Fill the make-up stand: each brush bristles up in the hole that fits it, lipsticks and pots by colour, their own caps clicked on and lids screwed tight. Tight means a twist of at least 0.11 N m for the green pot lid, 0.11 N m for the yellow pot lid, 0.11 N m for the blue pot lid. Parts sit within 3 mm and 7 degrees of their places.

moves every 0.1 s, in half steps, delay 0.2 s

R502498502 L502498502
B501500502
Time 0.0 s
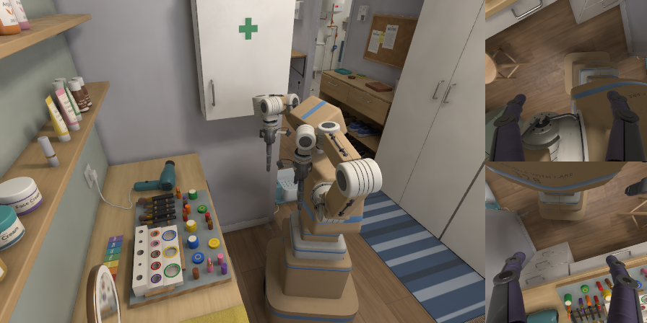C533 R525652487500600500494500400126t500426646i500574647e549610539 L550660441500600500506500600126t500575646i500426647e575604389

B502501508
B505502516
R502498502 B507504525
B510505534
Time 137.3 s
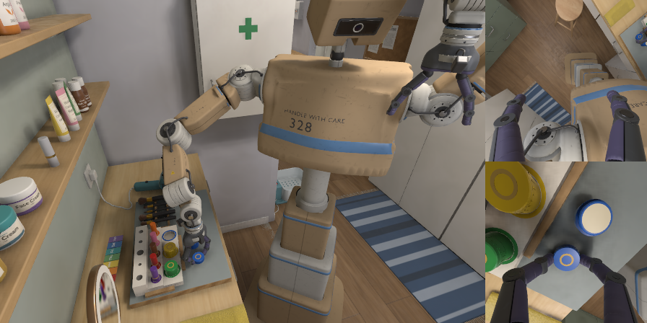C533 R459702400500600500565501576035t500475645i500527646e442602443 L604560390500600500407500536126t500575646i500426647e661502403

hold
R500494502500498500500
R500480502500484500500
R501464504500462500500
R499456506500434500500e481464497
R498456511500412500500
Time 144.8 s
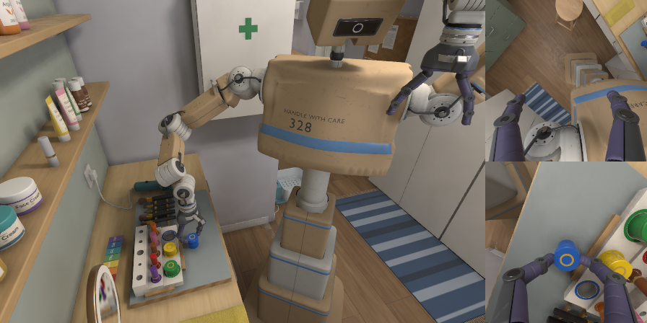C533 R451694417500600500429500430035t500475645i500527646e438604464 L604560390500600500407500536126t500575646i500426647e661502403

R500496500500384500500
R500496502500386500500
R502496500500384500500
R502498500500386500500
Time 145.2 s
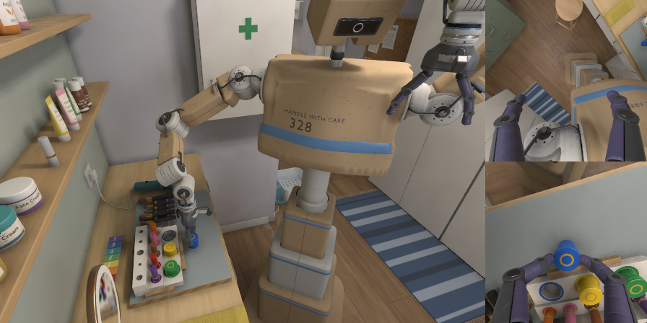C533 R451694417500600500511500401035t500475645i500527646e436601462 L604560390500600500407500536126t500575646i500426647e661502403

R502496500500386500500
R502496500500386500500
R502496500500386500500
R502498502500386500500
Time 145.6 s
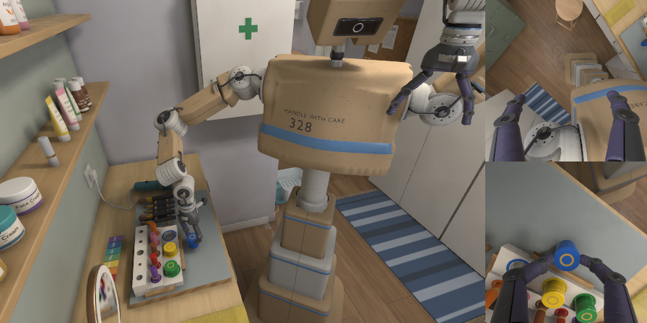C533 R451694417500600500581500441035t500475645i500527646e435599461 L604560390500600500407500536126t500575646i500426647e661502403

R502496500500384500500
R502496500500386500500
R502496500500386500500
R502498502500384500500
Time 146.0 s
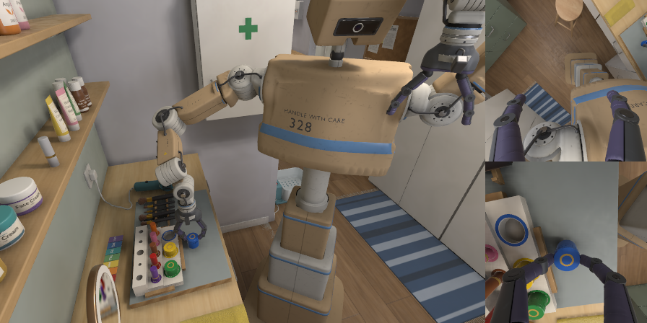C533 R451694416500600500598500519035t500475645i500527646e435598460 L604560390500600500407500536126t500575646i500426647e661502403

R504496501498386500500
R504496501498384500500
R502496502500388500500
R502498502500388500500
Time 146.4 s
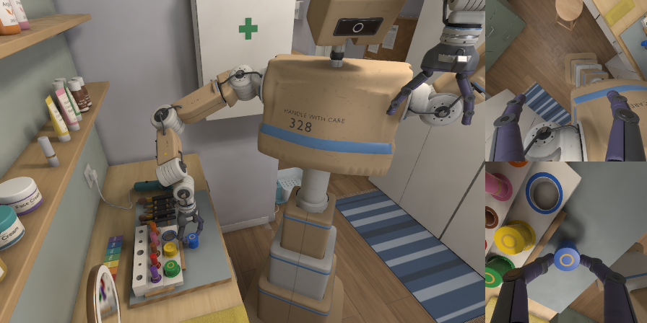C533 R451694416500600500553500585035t500475645i500527646e434596459 L604560390500600500407500536126t500575646i500426647e661502403

R502498502500392500500
R503502504500428500500
R502504502
R502504502
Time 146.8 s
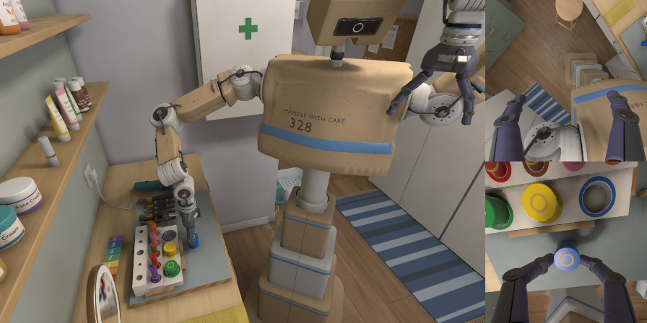C533 R451694416500600500477500597035t500475645i500527646e434594457 L604560390500600500407500536126t500575646i500426647e661502403

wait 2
R502500502500500500500
R502500502500502500500
R502504502500516500500
R502508502500536500500
